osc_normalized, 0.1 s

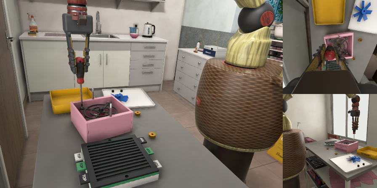R 709 128 237, 0 1 -100, -89 -46 -1, 29. Camera 510 848 434, -4 -93 -37, -100 2 7

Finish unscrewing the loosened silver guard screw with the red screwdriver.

[-0.005, 0.000, 0.000, -0.005, -0.001, 0.052, 0.69]
